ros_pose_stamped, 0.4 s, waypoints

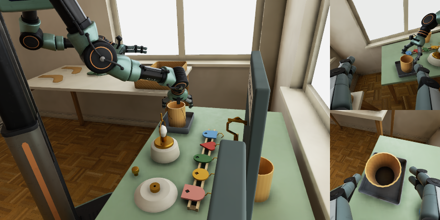R 523 -70 125, 27 56 -78, 90 -44 -1, 108, tips 0 -63 145, 12 62 147, -12 62 147. L 461 202 324, 69 -65 -32, -73 -62 -29, 126, tips 0 75 145, 12 -74 147, -12 -74 147. Base. Camera 56 -900 578, 39 81 -45, 88 -47 -8
right_pose: {position: {x: 0.5234, y: -0.0700, z: 0.1250}, orientation: {x: -0.801, y: -0.497, z: -0.281, w: 0.178}}
right_gripper: {position: 0.1078}
right_thumb: {thumb_x: 0.0000, thumb_y: -0.0632, thumb_z: 0.1452}
right_index: {index_x: 0.0115, index_y: 0.0616, index_z: 0.1469}
right_middle: {middle_x: -0.0115, middle_y: 0.0618, middle_z: 0.1465}
left_pose: {position: {x: 0.4605, y: 0.2021, z: 0.3237}, orientation: {x: 0.700, y: -0.415, z: 0.567, w: 0.130}}
left_gripper: {position: 0.1261}
left_thumb: {thumb_x: 0.0000, thumb_y: 0.0752, thumb_z: 0.1454}
left_index: {index_x: 0.0115, index_y: -0.0741, index_z: 0.1465}
left_middle: {middle_x: -0.0115, middle_y: -0.0741, middle_z: 0.1465}
base: {forward: 0.0000, left: 0.0000, turn_left: 0.000}

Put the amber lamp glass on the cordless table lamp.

right_pose: {position: {x: 0.5096, y: -0.1421, z: 0.1577}, orientation: {x: -0.852, y: -0.404, z: -0.299, w: 0.146}}
right_gripper: {position: 0.1083}
right_index: {index_x: 0.0115, index_y: 0.0615, index_z: 0.1466}
right_middle: {middle_x: -0.0115, middle_y: 0.0616, middle_z: 0.1464}
left_pose: {position: {x: 0.4603, y: 0.2021, z: 0.3238}, orientation: {x: 0.700, y: -0.415, z: 0.567, w: 0.129}}
base: {forward: 0.0000, left: -0.0001, turn_left: 0.000}
